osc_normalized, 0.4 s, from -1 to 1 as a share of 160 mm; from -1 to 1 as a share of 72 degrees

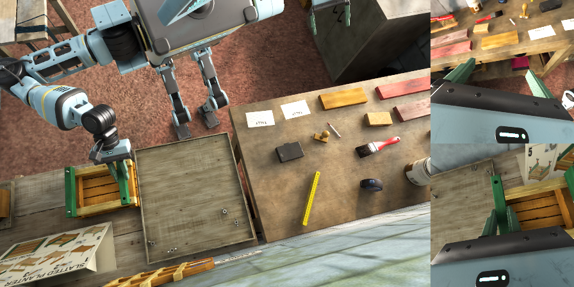R 455 -428 137, 66 -15 -74, -22 -97 -1, 21. L 255 520 183, 81 -11 -58, -39 -84 -39, 110. Base. Camera 730 -250 964, -28 17 -94, 44 90 3

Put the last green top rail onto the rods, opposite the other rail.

[-0.028, 0.008, 0.006, 0.000, 0.000, 0.000, 1.00, 0.000, 0.000, 0.000, 0.000, 0.000, 0.000, -1.00, 0.000, 0.000, 0.000]
